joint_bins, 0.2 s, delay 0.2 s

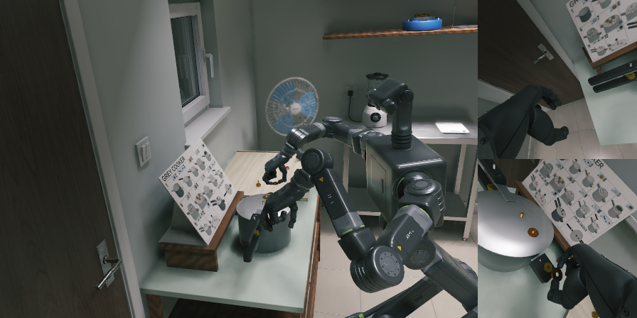R joints 83 76 -72 129 66 -71 47, 427 -280 167, 1 0 -100, 99 14 1, 13, tips 18 27 107, 18 65 108, 6 45 65, -11 42 57, -22 41 52. L joints 78 49 -35 116 64 -113 47, 459 259 304, 0 1 -100, -100 -2 0, 44, tips 15 -17 124, 24 -76 125, 6 -77 126, -10 -41 66, -21 -39 60. Torso joints 258. Base. Camera 545 1216 911, 2 -93 -38, -100 1 -7

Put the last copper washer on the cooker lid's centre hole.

133 98 129 111 133 124 115 0 128 128 128 128 128 128 128 128 128 128 128 128 128 128 128 128 128 128 128 128 128 128 117 128 128 128 128 128 128 128 128 128 128 128 128 128 128 128 128 128 128 128
